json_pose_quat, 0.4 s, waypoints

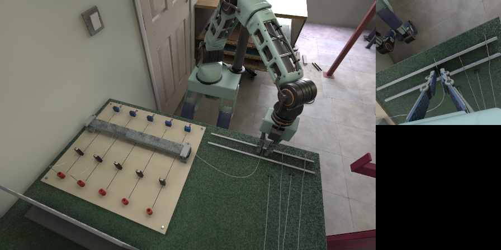R 438 333 35, 0 0 -100, 15 99 0, 15. Base. Camera 873 201 644, -58 -23 -78, -35 94 -2
{"arm": {"position": [0.438, 0.333, 0.035], "rotation": [0.001, -0.075, -0.997, 0.000], "gripper": 0.015}, "base": [0.000, 0.000, 0.000]}

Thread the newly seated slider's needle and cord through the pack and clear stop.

{"arm": {"position": [0.439, 0.333, 0.023]}}
